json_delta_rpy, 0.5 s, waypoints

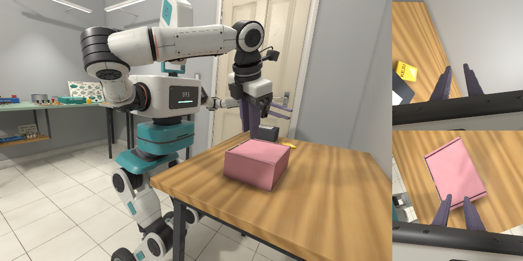R 491 -116 968, 0 43 -90, 81 -52 -25, 30. L 509 405 971, 95 -25 -18, 15 -12 98, 30. Base. Camera 663 -648 1090, -55 80 -24, 81 58 5

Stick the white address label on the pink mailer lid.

{"right": {"position": {"x": 2.6, "y": -31.6, "z": 19.5}, "rotation": {"roll": -6.6, "pitch": -12.5, "yaw": 31.8}}, "left": {"position": {"x": -146.3, "y": 56.9, "z": -24.8}, "rotation": {"roll": -5.8, "pitch": -3.1, "yaw": 1.0}}, "base": {"forward": 0.1, "left": 0.0, "turn_left": 0.0}}
